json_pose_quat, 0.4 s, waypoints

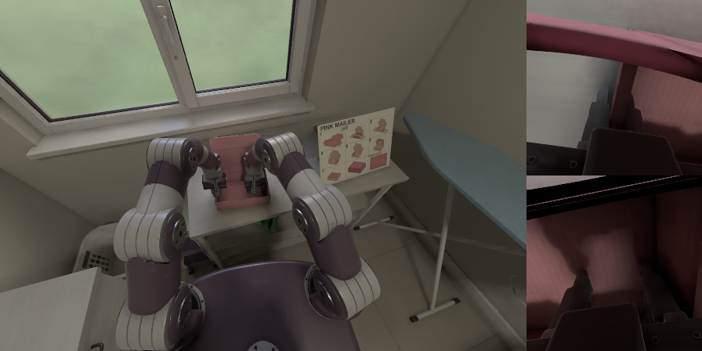R 509 -44 15, 0 0 -100, 2 -100 0, 56. L 515 134 28, 4 8 -100, 1 -100 -8, 15. Base. Camera 15 -11 758, 62 -9 -78, -14 -99 0
{"right": {"position": [0.509, -0.044, 0.015], "rotation": [0.000, 1.000, 0.010, 0.001], "gripper": 0.056}, "left": {"position": [0.515, 0.134, 0.028], "rotation": [0.039, -0.999, -0.005, -0.019], "gripper": 0.015}, "base": [0.000, 0.000, 0.000]}

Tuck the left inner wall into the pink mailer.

{"right": {"position": [0.510, -0.044, 0.011], "rotation": [0.001, 1.000, 0.010, 0.000]}, "left": {"position": [0.515, 0.133, 0.021], "rotation": [0.041, -0.999, -0.004, -0.017], "gripper": 0.030}}
